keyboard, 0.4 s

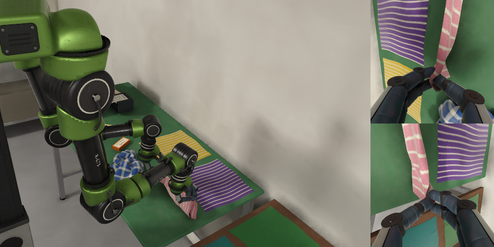R 101 947 991, 41 86 30, 69 -51 52, 0, tips 0 -7 145, 12 3 147, -12 3 146. L -31 946 1169, 41 86 30, -69 51 -52, 0, tips 0 9 145, 12 -2 145, -12 -4 146. Base. Camera 1071, 4 52 85, 100 -9 0

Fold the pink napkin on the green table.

R> a24 f16 s18 i1 l1 L> a25 f16 s18 i1 l1
